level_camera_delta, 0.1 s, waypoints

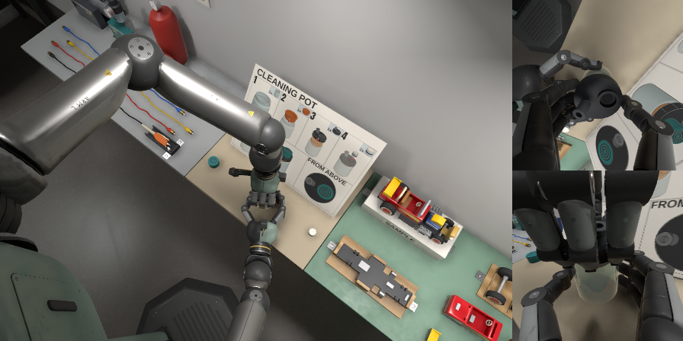R 3 957 328, 11 11 99, 99 0 -11, 62, tips 0 -43 145, 23 36 147, 0 36 147, -23 36 147. L 3 908 336, 0 100 1, 18 -1 98, 65, tips 0 42 145, 23 -35 147, 0 -40 147, -23 -32 146. Camera 999, -2 92 40, 100 3 0

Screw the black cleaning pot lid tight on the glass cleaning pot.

R499502500499500500486t500527494i500483497m500483497r500483497 L501500497499550500486t500471493i500514498m500521497r500510498
